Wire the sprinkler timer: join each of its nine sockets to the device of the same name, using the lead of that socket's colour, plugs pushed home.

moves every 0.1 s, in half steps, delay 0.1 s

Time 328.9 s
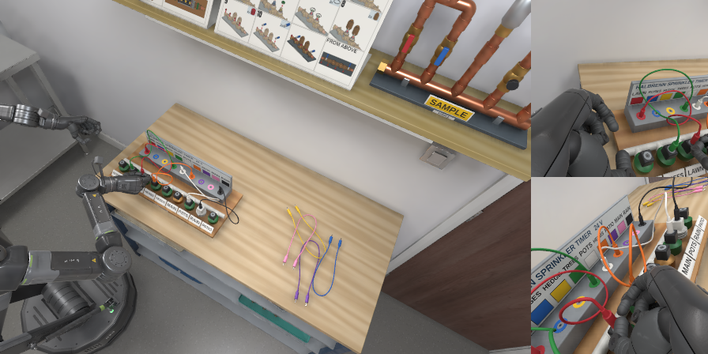C555 R401772431523557579596500472000t516538603i518558608m506544569r490540563l479540556e400758332 L356745452561572466451501413014t517473606i517433607m506456574r490460566l479461560e237725460

R497472509t502493504m500500502r500500502
R499474509m500500502l500500502
R499478504t501500500m500500502r500500501
R500486500t500502499m500500502l500499501
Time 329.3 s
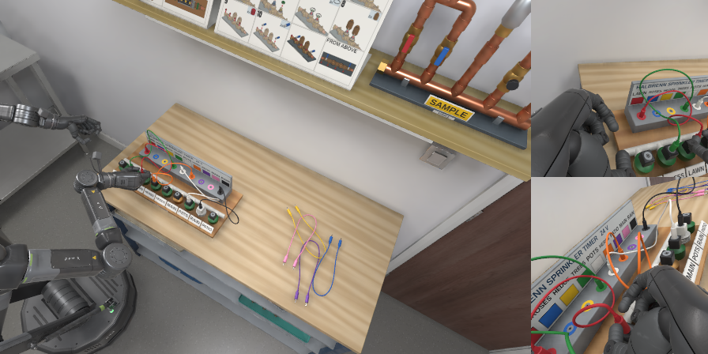C555 R401767433523557579596500472007t518530607i518561608m506544571r490540565l478540558e400757334 L356746452561572466451501413014t517473606i517433607m506456574r490460566l479461560e237725460

R499492498m500500502
Rm500500502
Rl501500501
hold
Rt499504500i500495500
R498500501
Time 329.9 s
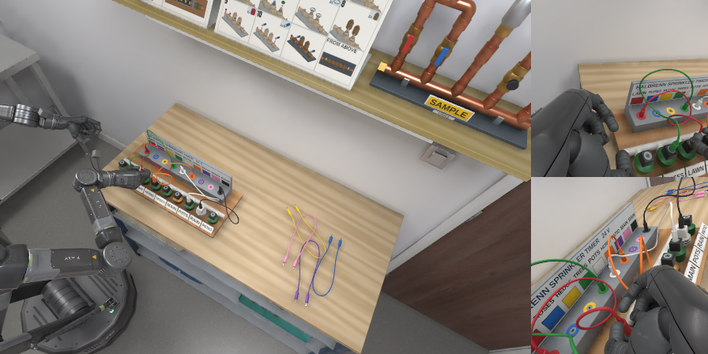C555 R401766433523557579596500472005t518533606i518561608m507543574r490540566l479539560e400756335 L356746452561572466451501413014t517473606i517433607m506456574r490460566l479461560e237725460

R498500501497500499500t500504500
Rt500500499i500498499
R501500497500500500500t501506496i501493496m500500498r500501498l500500498
R501506497t500501500i500499500m499500500r500501500l500499500e504498499
